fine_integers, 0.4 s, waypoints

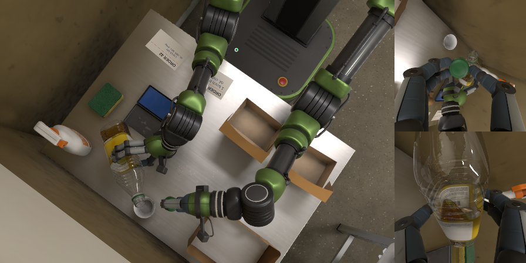R 843 -116 112, 77 -55 -32, 1 -49 87, 66, tips 0 -44 145, 12 39 146, -12 39 146. L 854 70 227, 40 -48 -78, 42 -67 62, 29, tips 0 23 145, 12 -23 146, -12 -23 146. Camera 775 93 1258, -10 -8 -99, -59 81 0
84344,-11571,11228,19323,5360,9039,6578,0,-4428,14468,1152,3867,14644,-1151,3852,14649,85427,7032,22698,23963,7296,3404,2916,0,2301,14505,1152,-2333,14634,-1151,-2316,14637

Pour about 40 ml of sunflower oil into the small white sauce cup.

84837,-12938,9028,17556,7635,6403,5150,0,-1613,13930,1151,1474,14147,-1152,1376,14082,85374,7033,22718,23958,7293,3399,1426,0,1540,14274,1151,-1571,14435,-1151,-1781,14516
